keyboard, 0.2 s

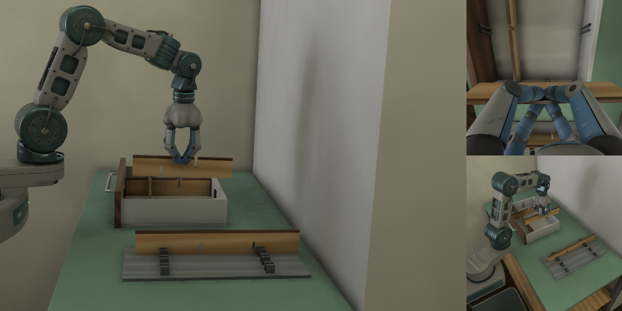R -129 346 1648, -1 100 7, 80 5 -60, 7, tips 0 -13 155, 13 0 157, 0 13 157, -13 0 156. Base. Camera 534, 1 20 98, 100 -4 0

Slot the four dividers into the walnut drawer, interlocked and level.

> a15 f2 w41 k2 x7
